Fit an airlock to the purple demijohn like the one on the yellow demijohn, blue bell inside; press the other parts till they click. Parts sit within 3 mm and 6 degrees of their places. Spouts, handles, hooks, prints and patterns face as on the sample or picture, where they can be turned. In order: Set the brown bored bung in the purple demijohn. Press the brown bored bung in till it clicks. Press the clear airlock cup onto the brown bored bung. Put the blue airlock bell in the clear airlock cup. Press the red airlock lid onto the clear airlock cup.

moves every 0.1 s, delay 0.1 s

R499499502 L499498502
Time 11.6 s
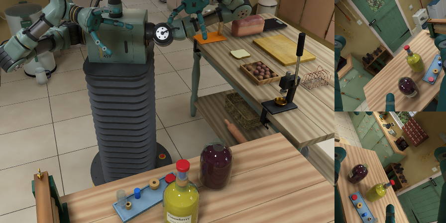C539 R460614506590517460465476410142t500418647i571541647m429541647e353647516 L524609517495523403400504506142t500582647i571459647m429459647e581629603

B501503503
B505512512
L500499501 B509524525
B513536537
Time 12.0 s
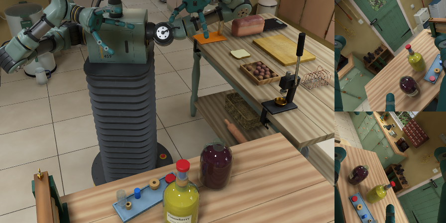C539 R463614506591516462466476409142t500418647i571541647m429541647e356647514 L527608518497523403400505504142t500582647i571459647m429459647e583629604

B516546547
B518554554
B519558559
B520560561
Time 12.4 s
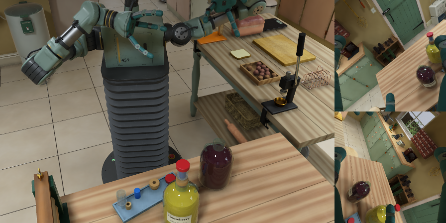C539 R499615501595517475480476405142t500418647i571541647m429541647e387646497 L561610522511523403401504490142t500582647i571459647m429459647e600629615

B519559561
B518556558
B516549551
R496498501 B514541542
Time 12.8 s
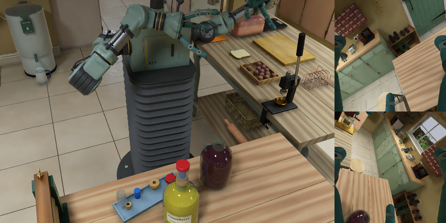C539 R540614505598517492496476403142t500418647i571541647m429541647e430646481 L598609537527523407404504473142t500582647i571459647m429459647e621629635

B511530531
B507519519
hold
hold
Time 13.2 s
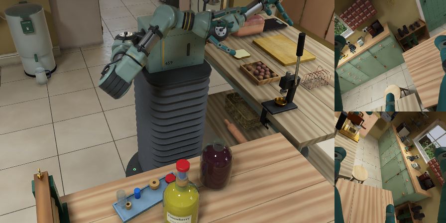C539 R560614509599517500504476403142t500418647i571541647m429541647e455647475 L615610545535523409406504465142t500582647i571459647m429459647e630627647

hold
hold
hold
hold
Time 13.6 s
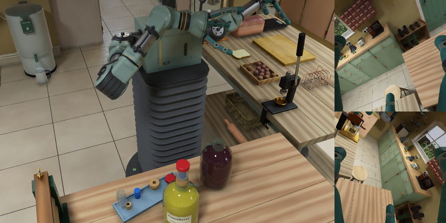C539 R557614509599516500504476403142t500418647i571541647m429541647e456647475 L612609545535523409406504465142t500582647i571459647m429459647e630628647

hold
hold
hold
hold
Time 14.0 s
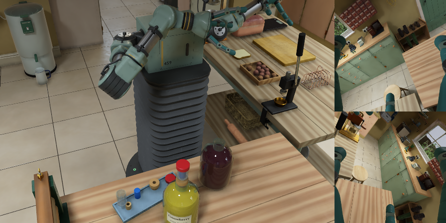C539 R559614509599517500504476403142t500418647i571541647m429541647e457647475 L614609545535523409406504465142t500582647i571459647m429459647e631628647

hold
hold
hold
R495506497501501501500t500502500i499499500m501499500
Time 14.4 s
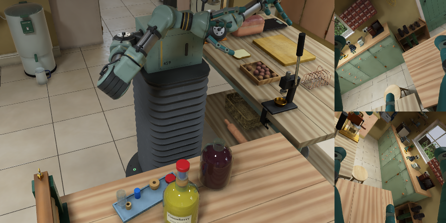C539 R558614509599517500504476403142t500418647i571541647m429541647e456647475 L613609545535523409406504465142t500582647i571459647m429459647e631628647

R488514493501502503500t500510500i492495500m508495500
R478528485503504506500t500512500i490494500m510494500
R471538479505505509500t500510500i491495500m509495500
R466546473507508513500t500507499i491495499m509495499
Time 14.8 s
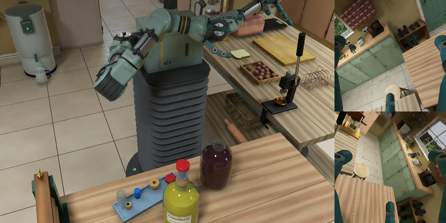C539 R555620506598521498502478403126t500429647i562535647m438535647e453648475 L613609545535523409406504465142t500582647i571459647m429459647e631628647

R463550470508509517500t500506500i491495500m509495500
R461552469509511520500t500505500i490495500m509495500
R460552468510512521500t500506500i490494500m510494500
R460552468510512521500t500507500i490494500m510494500
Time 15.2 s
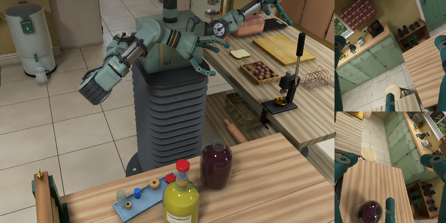C539 R544636496592538491496486401105t500437647i551529647m449529647e440653476 L613609545535523409406504465142t500582647i571459647m429459647e631628647

R459551467511512521500t500508500i490494500m510494500
R459551467511512521500t500508500i490494500m510494500
R459551467511512522500t500508500i490494500m510494500
R460551467510513522500t500508500i491495500m509495500
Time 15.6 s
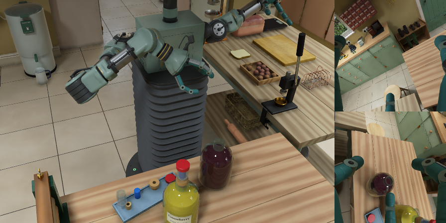C539 R531653485579559485485495401079t500446647i539522647m461522647e428654478 L613609545535523409406504465142t500582647i571459647m429459647e631629647

R461551467510513522500t500509500i495497500m505498500
R461552467510513521500t500512500i497498500m504498500
R461552467510512521500t500504500
R462553467510512521500t500506499i489494497m511494497
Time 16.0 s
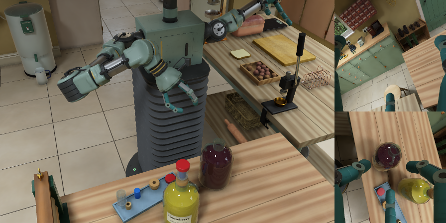C539 R519671474561577483472501404061t500459647i532518647m468519647e420655481 L613609545535523409406504465142t500582647i571459647m429459647e631629647

R463554468510512521500t500504500i499500500m501500500
R464555469510512521500t500507499i494496498m506496498
R465557469510513522500t500502500i504503501m495502501
R466558471510513522500
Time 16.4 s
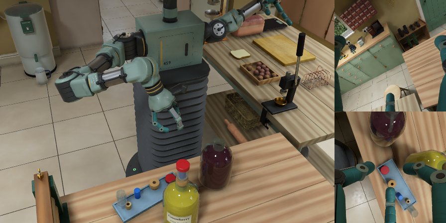C539 R507688464540591486459504409049t500464646i527515646m474515646e417656482 L613609545535523409406504465142t500582647i571459647m429459647e631629647

R468560472510512521500
R470562474510512520500e515515494
R473564476509511519500i501500500e518520493
R477565480508510517500
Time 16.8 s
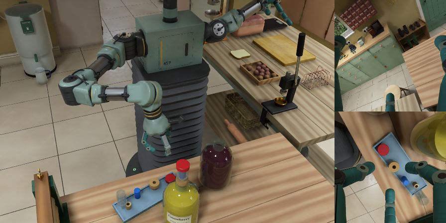C539 R497708455517598493447503416056t500464646i530518647m469518647e420659481 L613609545535523409406504465142t500582647i571459647m429459647e631629647

R482563485506508514500
R488554491504505510500
R493542495502503506500
R496525498
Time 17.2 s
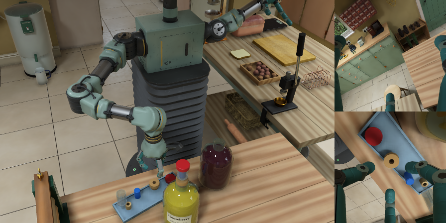C539 R491728450502600500439501420056t500464646i531518647m469518647e425666479 L613609545535523409406504465142t500582647i571459647m429459647e631628647

hold
hold
R499500501
hold
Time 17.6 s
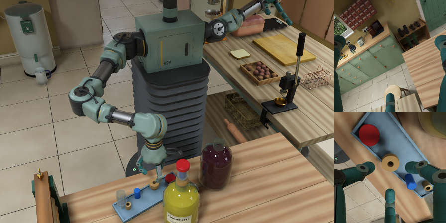C539 R490732450500600500439500421056t500464646i531518647m469518647e426669479 L613609545535523409406504465142t500582647i571459647m429459647e631628647

hold
hold
hold
R499498501
R499497502
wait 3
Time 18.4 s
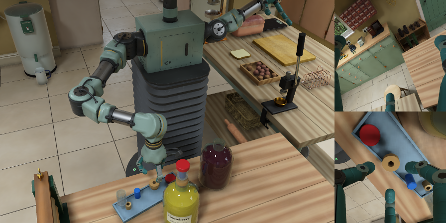C539 R490732450500600500439500421056t500464646i531518647m469518647e426669479 L613609545535523409406504465142t500582647i571459647m429459647e631628647

hold
R498508500t500501500i498499500m502499500
R497518499t500504499i494496498m506497498
R497529499t500501500i499499500m501500500
R498535499t500504500i495497499m505497499
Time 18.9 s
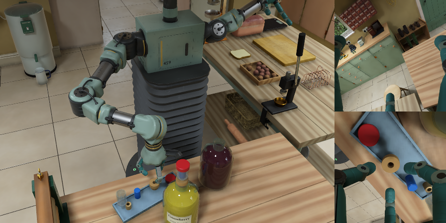C539 R490735450500600500439500421049t500466646i528516646m472516646e426670479 L613609545535523409406504465142t500582647i571459647m429459647e631628647

R499531500t500501501i501501501m499501501
R499525500t500502500i497498500m503498500
R499514501t500499501i502501501m498501501
Rt500499500
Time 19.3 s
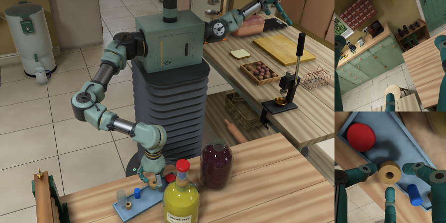C539 R490745449500600500439500421046t500468646i526515646m473515646e427675480 L613609545535523409406504465142t500582647i571459647m429459647e631628647

hold
Rt500505500i496498500m504498500
Rt500505500
Rt500505500i495497500m505497500
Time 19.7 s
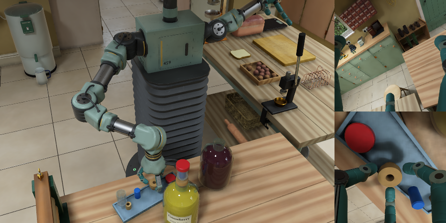C539 R489746449500600500439500421045t500469647i526515647m474515647e427676480 L613609545535523409406504465142t500582647i571459647m429459647e631628647

Rt500505500i496497500m504497500
Rt500505500i496497500m504497500
Rt500501499i498499499m502499499
Rt500504498i493496497m507496497
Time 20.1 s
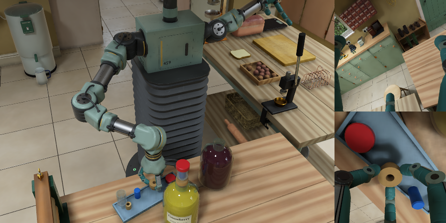C539 R489746449500600500439500421037t500473647i523513647m477513647e427676480 L613609545535523409406504465142t500582647i571459647m429459647e631628647

Rt500508497i488494495m512494495
Rt500510496i487493494m513493494
hold
hold
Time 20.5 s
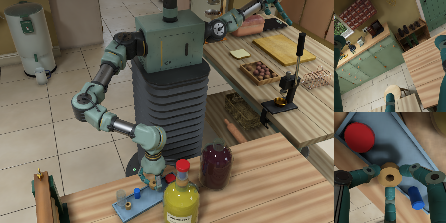C539 R489746449500600500439500421035t500474646i521512646m478513646e427676480 L613609545535523409406504465142t500582647i571459647m429459647e631628647

R500492501499500499500t500509497i489493495
R500483501497500498500
R502469502492500495500
R504457503487500492500
R510448505483500490500
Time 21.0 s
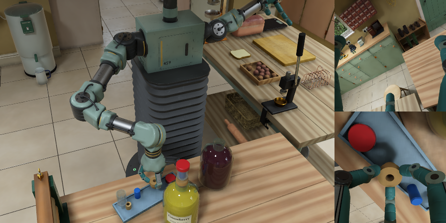C539 R490742449502600497439499421035t500474646i522512646m478512646e425675480 L613609545535523409406504465142t500582647i571459647m429459647e631628647

R515443507480500488500
R523442509479500487500
R528444510479500487500
R534446511483500489500e509488495
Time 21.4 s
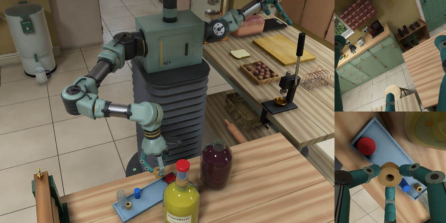C539 R494726450513596477438490422035t500474646i522512646m478512646e418669482 L613609545535523409406504465142t500582647i571459647m429459647e631628647

R538449511487500492500
R542451512
R545454512
R547456513499500500500
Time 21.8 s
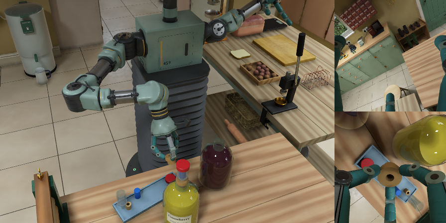C539 R506709453523590462437484424035t500474646i522512646m478512646e423664480 L613609545535523409406504465142t500582647i571459647m429459647e631628647

R549459513502500501500
R551462513507500504500
R554465513512500508500
R556469513517500511500
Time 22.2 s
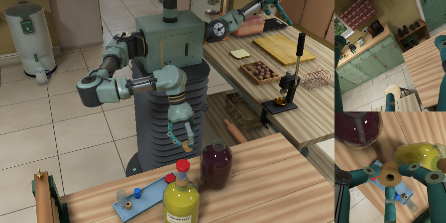C539 R522697457522590463437484424035t500474646i522512646m478512646e439655476 L613609545535523409406504465142t500582647i571459647m429459647e631628647

R558473513520500512500
R557482513521500513500e585474511
R553490512521500512500e583484515
R539501510517500510500e565493515
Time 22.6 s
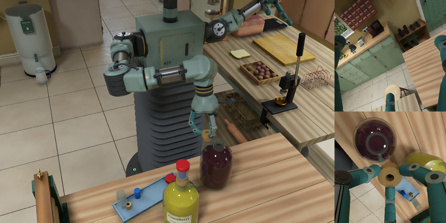C539 R539688461510598482438492422035t500474646i522512646m478512646e464643476 L613609545535523409406504465142t500582647i571459647m429459647e631628647

R525508506513500507500e545500512
R511509503e526505506
Re513504503
hold
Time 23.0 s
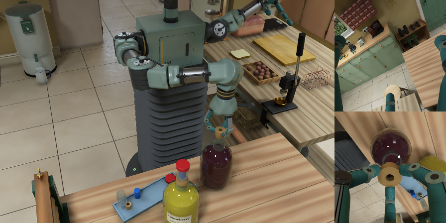C539 R550690464500600498439499421035t500474646i522512646m478512646e482642480 L614609545535523409406504465142t500582647i571459647m429459647e630628647

hold
hold
hold
R498505497
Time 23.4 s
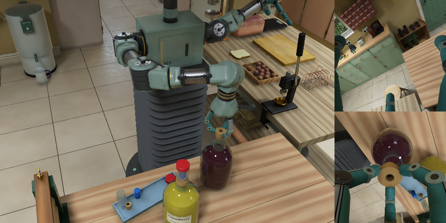C539 R550691464500600499439499421035t500474646i522512646m478512646e482642480 L613609545535523409406504465142t500582647i571459647m429459647e630628647

R498511494
R497515494
R498514496
R498513499
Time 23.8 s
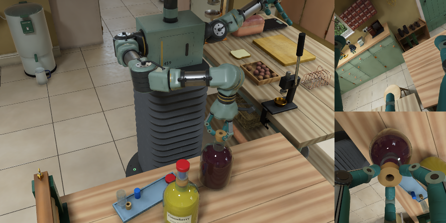C539 R550693463500600499439499421035t500474646i522512646m478512646e482644480 L613609545535523409406504465142t500582647i571459647m429459647e630628647

R498512500i488494495m511493495
R498511501
R498510501
R499507501
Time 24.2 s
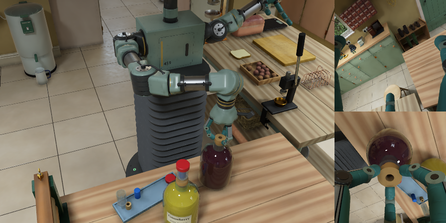C539 R550698462500600499439499421035t500474646i521512646m478512646e482647479 L613609545535523409406504465142t500582647i571459647m429459647e630628647

R499504501501500499500
hold
hold
R499500500500500500500
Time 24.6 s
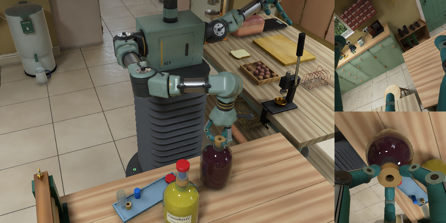C539 R550699462500600500439500421035t500474646i521513646m477512646e482648479 L613609545535523409406504465142t500582647i571459647m429459647e630628647

hold
Rt500512495i487491493m516493493
R498503501t500520491i477486487m526487486
R498506501t500525488i472483482m531484481
R498508500i472483482
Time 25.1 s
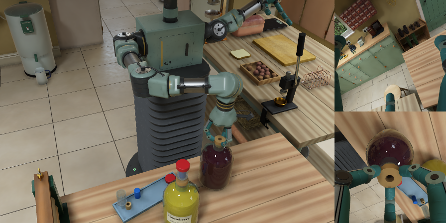C539 R550700462500600499439500421034t500475646i520512645m478512646e482648479 L613609545535523409406504465142t500582647i571459647m429459647e630628647

R498509500
R499510500
hold
R499510500
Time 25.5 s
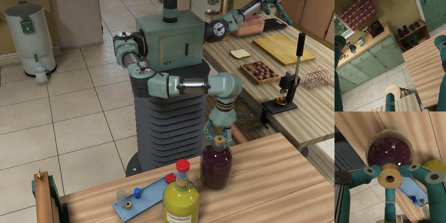C539 R550700462501600499439500421033t500475645i521512645m478512645e482649479 L613609545535523409406504465142t500582647i571459647m429459647e630628647

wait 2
R498513500
R498517500
R498518500
R498519500
